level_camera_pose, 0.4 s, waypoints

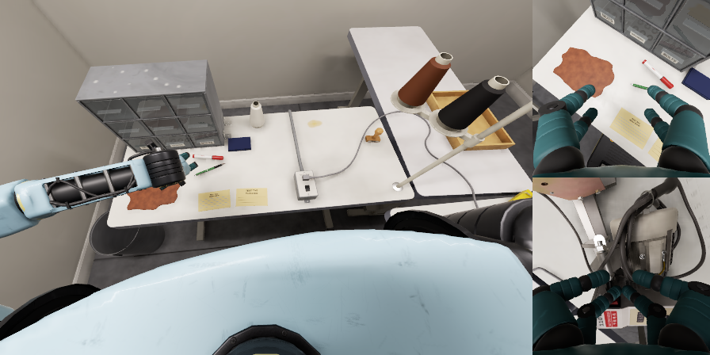R 741 586 -50, -1 100 7, -50 6 -87, 24, tips 19 -20 109, 19 20 109, -19 9 131, -19 -7 131. L -288 527 274, -35 84 41, 76 0 65, 68, tips 18 42 131, 19 -42 131, -19 -42 131, -19 42 131. Base. Head -12 65. Camera 716, 0 90 43, 100 0 0
R685646238499600507450506413024t500500500i500500500m500500500r500500500 L428632318465584541576500565068t500500500i500500500m500500500r500500500 B500500500 E500500

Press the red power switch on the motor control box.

R682647239499600506451505413024 Lr500501500
